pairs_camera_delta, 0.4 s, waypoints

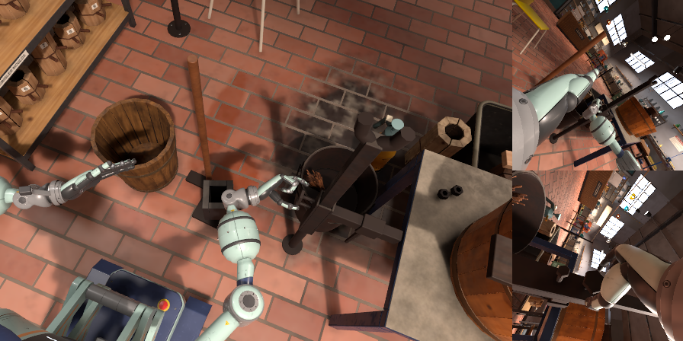R 140 80 1152, 92 39 -6, 40 -90 16, 43, tips 15 8 124, 16 88 125, 7 43 69, -10 41 61. L -371 64 946, 89 44 -13, -45 80 -40, 28, tips 55 -104 75, 26 -140 101, 5 -154 102, -18 -145 97. Camera 1719, 7 -39 -92

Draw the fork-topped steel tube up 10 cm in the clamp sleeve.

R: position x=+0 y=+0 z=+0 rotation rx=+0.0 ry=+0.0 rz=+0.0 grip=+16 thumb thumb_x=+0 thumb_y=-11 thumb_z=+0 index index_x=-1 index_y=+11 index_z=+0 middle middle_x=+0 middle_y=+0 middle_z=+5 ring ring_x=+0 ring_y=+0 ring_z=+5 | L: position x=+0 y=+0 z=+0 grip=+1 thumb thumb_x=+0 thumb_y=+0 thumb_z=+0 index index_x=+1 index_y=-2 index_z=-3 middle middle_x=+0 middle_y=+0 middle_z=+0 ring ring_x=+0 ring_y=+0 ring_z=+0
